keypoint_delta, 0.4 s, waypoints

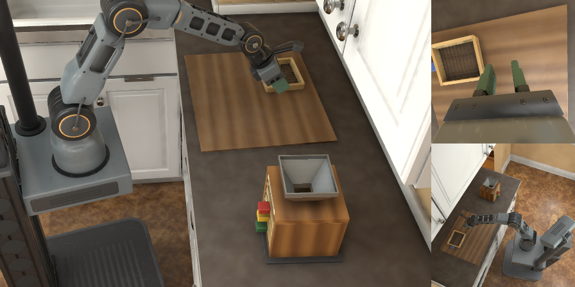R 215 948 1212, 56 82 9, 16 0 -99, 32. Base. Camera 1043, 2 70 71, 100 -3 0

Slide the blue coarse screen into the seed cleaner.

R528524572499500500501500501 B500500500
